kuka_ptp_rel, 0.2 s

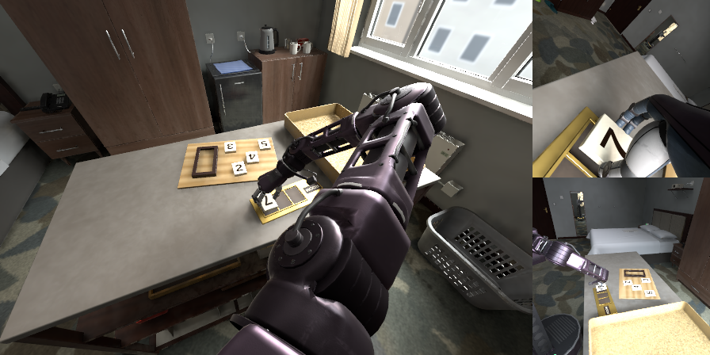R joints 47 107 -91 102 -21 39 66, 276 -426 865, 14 4 -99, 56 82 11, 44, tips 13 11 105, 20 68 106, 5 68 105, -9 35 47, -18 35 43. Torso joints 657. Base. Head -61 46. Camera 88 -75 1380, 33 -61 -72, -88 -48 0

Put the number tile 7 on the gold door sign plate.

PTP_REL {A1 0.16, A2 -0.86, A3 -1.05, A4 -0.70, A5 0.77, A6 -0.46, A7 -1.25}
GRIP(29.3)
